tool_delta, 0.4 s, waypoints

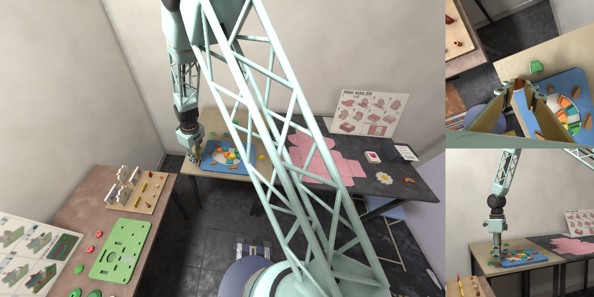R -158 754 571, 0 100 1, 60 0 80, 30. Base. Camera 1582, 0 76 65, 100 0 0

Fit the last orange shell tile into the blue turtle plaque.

R406579492500499553499
